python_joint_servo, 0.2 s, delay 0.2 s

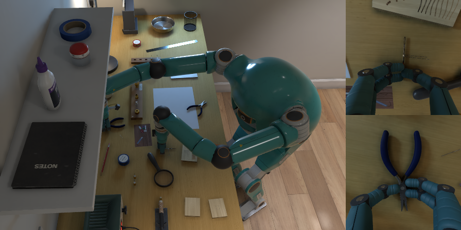R joints 109 54 -58 40 -101 94 113, 698 -345 -1, -1 1 -100, 23 97 1, 9, tips 0 -15 129, 12 12 130, -12 11 130. L joints 116 23 -64 74 -101 97 138, 533 -88 3, 1 -1 -100, 46 89 -1, 0, tips 0 5 132, 12 -7 133, -12 -7 133. Torso joints 277. Base. Camera 1008 780 1294, -36 -58 -73, -86 51 1
right.servo_j([1.905, 0.935, -1.006, 0.690, -1.759, 1.644, 1.965])
right.gripper.move(0.009)
right.move_thumb(0.000, -0.015, 0.129)
right.move_index(0.012, 0.012, 0.130)
right.move_middle(-0.012, 0.011, 0.130)
left.servo_j([2.025, 0.394, -1.121, 1.291, -1.754, 1.698, 2.403])
left.gripper.move(0.000)
left.move_thumb(0.000, 0.005, 0.132)
left.move_index(0.012, -0.007, 0.133)
left.move_middle(-0.012, -0.007, 0.133)
torso.move(0.277)
base.move(0.000, 0.000, 0.000)

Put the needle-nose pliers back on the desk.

right.gripper.move(0.016)
right.move_thumb(0.000, -0.019, 0.129)
right.move_index(0.012, 0.016, 0.130)
right.move_middle(-0.012, 0.014, 0.130)
left.servo_j([2.022, 0.393, -1.123, 1.290, -1.756, 1.695, 2.402])
left.move_thumb(0.000, -0.011, 0.120)
left.move_index(0.012, 0.008, 0.122)
left.move_middle(-0.012, 0.007, 0.123)
